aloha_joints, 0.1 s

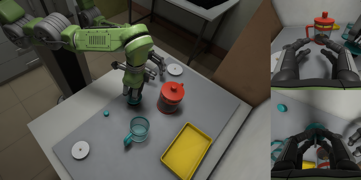R joints -22 25 69 13 52 -137 -37, 583 1 80, 0 0 -100, -35 94 0, 0, tips 19 -6 144, 18 5 144, -18 4 144, -18 -6 144. L joints 1 -44 57 92 36 -37 74, 581 152 85, 95 -21 -24, -21 -98 1, 30, tips 18 23 147, 18 -23 147, -18 -23 147, -18 23 147. Torso joints 693. Base. Camera 825 -265 600, -39 44 -81, 71 70 4
[0.023, -0.771, 1.003, 1.597, 0.620, -0.638, 1.285, 0.24, 0.018, 0.023, 0.147, 0.018, -0.023, 0.147, -0.018, -0.023, 0.147, -0.018, 0.023, 0.147, -0.378, 0.438, 1.207, 0.234, 0.905, -2.396, -0.646, 0.00, 0.019, -0.006, 0.144, 0.018, 0.005, 0.144, -0.018, 0.004, 0.144, -0.018, -0.006, 0.144, 0.693, 0.000, 0.000, 0.000]

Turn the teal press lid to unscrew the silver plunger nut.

[0.023, -0.771, 1.002, 1.597, 0.621, -0.637, 1.284, 0.24, 0.018, 0.023, 0.147, 0.018, -0.023, 0.147, -0.018, -0.023, 0.147, -0.018, 0.023, 0.147, -0.379, 0.440, 1.206, 0.230, 0.904, -2.395, -0.143, 0.00, 0.019, 0.016, 0.129, 0.018, -0.027, 0.120, -0.018, -0.028, 0.119, -0.018, 0.025, 0.120, 0.693, 0.000, 0.000, 0.000]
